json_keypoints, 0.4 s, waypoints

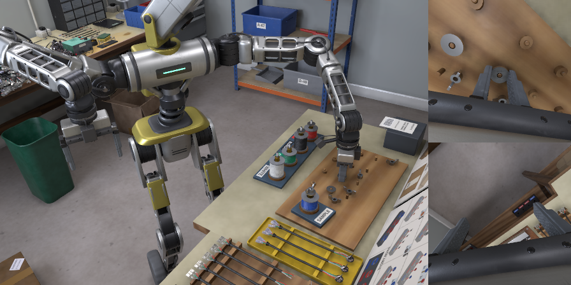R 352 -305 291, 0 0 -100, 0 100 0, 110. L 458 429 27, 0 0 -100, -77 64 0, 27. Base. Camera 1229 -304 868, -77 29 -56, 39 92 -7
{"right": {"points": [352.1, -305.0, 411.1, 352.2, -370.0, 291.1, 352.2, -240.0, 291.1]}, "left": {"points": [457.7, 428.4, 147.2, 439.9, 443.9, 27.2, 475.9, 413.9, 27.2]}, "base": [0.0, 0.0, 0.000]}

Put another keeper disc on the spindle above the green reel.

{"left": {"points": [456.6, 428.0, 156.4, 448.9, 435.1, 36.4, 464.7, 421.9, 36.3]}, "base": [0.1, 0.0, 0.000]}
